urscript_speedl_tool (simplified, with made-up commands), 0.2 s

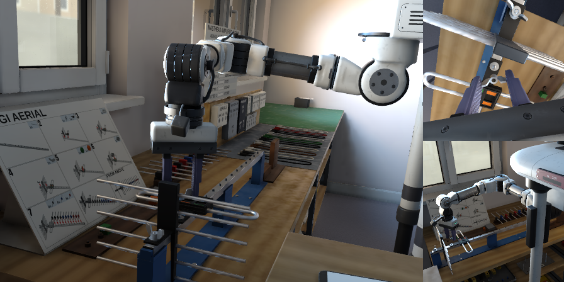R -40 247 714, 1 100 0, -98 1 -22, 38. Base. Camera 410, 1 21 98, 100 -6 0

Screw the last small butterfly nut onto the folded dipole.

speedl(in_tool([0.019, 0.004, 0.035, 0.00, 0.00, 0.00]), a=5)
rq_move(188)
set_base([0.000, 0.000, 0.00])
